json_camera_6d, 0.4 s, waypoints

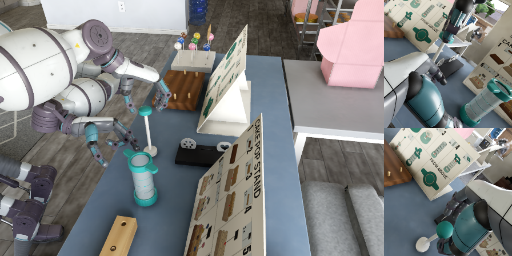R -138 -66 880, 1 80 60, 95 -20 24, 53, tips 22 21 153, 33 94 155, 9 95 154. L -214 75 873, 59 77 -25, -76 41 -51, 56, tips 21 -6 153, 21 -110 155, 9 -54 93. Base. Camera 667, -1 -80 -61
{"right": {"position": [-0.138, -0.066, 0.880], "rotation": [-0.311, -0.572, 0.759, 0.950, -0.196, 0.242], "gripper": 0.053, "thumb": [0.022, 0.021, 0.153], "index": [0.033, 0.094, 0.155], "middle": [0.009, 0.095, 0.154]}, "left": {"position": [-0.214, 0.075, 0.873], "rotation": [0.291, -0.488, -0.823, -0.757, 0.409, -0.510], "gripper": 0.056, "thumb": [0.021, -0.006, 0.153], "index": [0.021, -0.110, 0.155], "middle": [0.009, -0.054, 0.093]}, "base": [0.000, 0.000, 0.000]}

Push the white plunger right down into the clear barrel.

{"right": {"position": [-0.138, -0.059, 0.885], "rotation": [-0.311, -0.574, 0.758, 0.950, -0.197, 0.240], "gripper": 0.048, "thumb": [0.022, 0.025, 0.153], "index": [0.033, 0.091, 0.154], "middle": [0.009, 0.092, 0.154]}, "left": {"position": [-0.214, 0.075, 0.873], "rotation": [0.291, -0.488, -0.823, -0.757, 0.409, -0.510], "gripper": 0.056, "thumb": [0.022, -0.006, 0.153], "index": [0.021, -0.110, 0.155], "middle": [0.009, -0.054, 0.093]}, "base": [0.000, 0.000, 0.000]}
